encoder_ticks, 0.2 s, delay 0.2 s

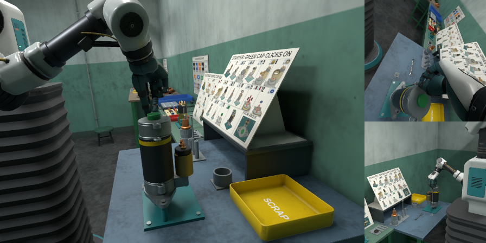R joints 32 42 87 75 -103 -64, 484 -397 250, 8 -5 -100, 29 96 -3, 0, tips 22 41 124, 24 56 126, 5 54 124, -10 42 57, -22 41 52. Torso joints 446. Base. Camera 461 -959 361, 17 95 -25, 98 -20 -7
2415,2530,3042,2900,876,1316,0,22,41,124,24,56,126,5,54,124,-10,42,57,-22,41,52,446,0,0,2048

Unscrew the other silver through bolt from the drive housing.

2478,2489,2967,2879,773,1184,0,16,50,121,23,49,123,6,52,123,-10,42,56,-21,41,52,446,0,0,2048
